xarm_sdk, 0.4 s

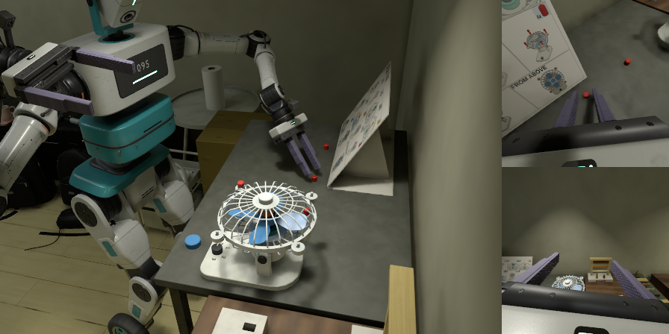R 414 -350 501, 96 22 -15, 20 -97 -14, 128. L 576 202 40, 61 -19 -77, -29 -96 0, 36. Base. Camera 1002 -828 773, -45 71 -54, 86 50 -6
right.set_servo_cartesian([414.4, -350.0, 500.9, -137.7, -78.2, -30.1])
right.set_gripper_position(850)
left.set_servo_cartesian([575.6, 201.8, 40.4, 179.9, -39.4, -16.9])
left.set_gripper_position(236)
base.move(0.0, 0.0, 0.0)

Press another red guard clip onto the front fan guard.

right.set_servo_cartesian([413.9, -349.8, 500.8, -137.6, -78.2, -30.1])
left.set_servo_cartesian([586.4, 199.1, 22.3, 179.9, -39.4, -16.9])
